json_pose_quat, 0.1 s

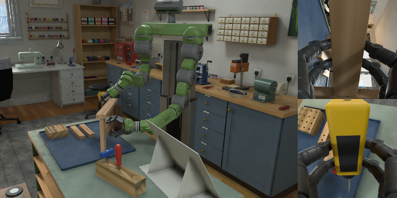R 435 -259 209, 19 -65 -74, -97 -2 -22, 34, tips 18 -24 145, 18 26 146, -18 26 146, -18 -24 145. L 627 -37 153, 54 -84 -3, 1 -3 100, 42, tips 17 30 144, 18 -29 144, -18 -29 144, -18 29 145. Base. Camera 1688 1002 747, -78 -56 -28, -58 81 2
{"right": {"position": [0.435, -0.259, 0.209], "rotation": [0.165, 0.640, -0.679, 0.320], "gripper": 0.034, "thumb": [0.018, -0.024, 0.145], "index": [0.018, 0.026, 0.146], "middle": [-0.018, 0.026, 0.146], "ring": [-0.018, -0.024, 0.145]}, "left": {"position": [0.627, -0.037, 0.153], "rotation": [0.667, 0.690, 0.200, 0.196], "gripper": 0.042, "thumb": [0.017, 0.030, 0.144], "index": [0.018, -0.029, 0.144], "middle": [-0.018, -0.029, 0.144], "ring": [-0.018, 0.029, 0.145]}, "base": [0.000, 0.000, 0.000]}

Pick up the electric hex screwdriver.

{"right": {"position": [0.470, -0.286, 0.244], "rotation": [0.197, 0.630, -0.653, 0.370], "gripper": 0.019, "thumb": [0.018, 0.021, 0.115], "index": [0.018, -0.035, 0.095], "middle": [-0.018, -0.034, 0.096], "ring": [-0.018, 0.034, 0.098]}, "left": {"position": [0.594, -0.002, 0.152], "rotation": [0.664, 0.682, 0.222, 0.210], "gripper": 0.028, "thumb": [0.018, -0.018, 0.119], "index": [0.021, 0.031, 0.099], "middle": [-0.015, 0.032, 0.099], "ring": [-0.015, -0.032, 0.101]}}
